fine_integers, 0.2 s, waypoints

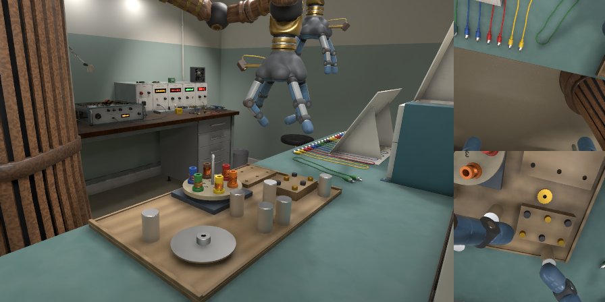R 633 -62 196, -1 0 -100, 93 36 -1, 47, tips 0 -36 168, 146 0 157, 0 31 163, -144 0 160. L 777 327 338, 0 0 -100, 37 -93 0, 195, tips 0 110 179, 110 0 179, 0 -110 179, -110 0 179. Camera 548 -838 330, -5 96 -26, 100 6 3
63296,-6218,19617,-17740,-25856,111,4712,0,-3585,16762,14612,-30,15732,-13,3087,16323,-14374,18,15967,77747,32685,33764,-30847,-5925,20,19540,0,10974,17883,10979,0,17880,0,-10978,17881,-10985,0,17878

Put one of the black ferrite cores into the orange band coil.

64095,-6951,16037,-17898,-25846,34,3357,0,-2785,16562,14312,-30,16032,-13,1987,15723,-14374,18,15867,77736,32693,33758,-30842,-5926,29,19540,0,10974,17884,10979,0,17881,0,-10978,17881,-10985,0,17878
